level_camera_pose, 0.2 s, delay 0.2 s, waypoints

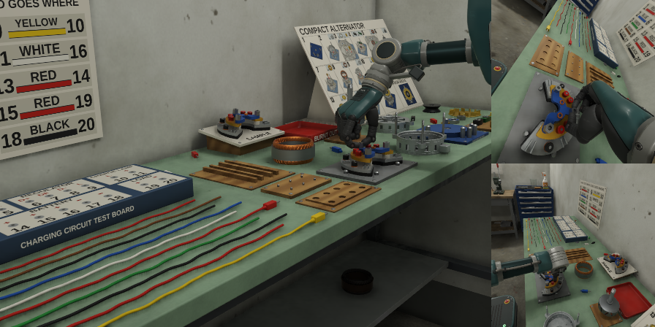R 245 330 1293, 1 100 0, -86 1 -51, 2, tips 17 34 106, 19 58 108, 7 44 73, -10 40 65, -22 39 59. Base. Camera 368, -1 27 96, 100 4 0
R561583573501600500414501449002t500500500i500500500m500500500r500500500l500500500 B500500500

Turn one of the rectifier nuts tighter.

R562583573501600500400501499000t503520489i504481487m500500494r500500494l501501495
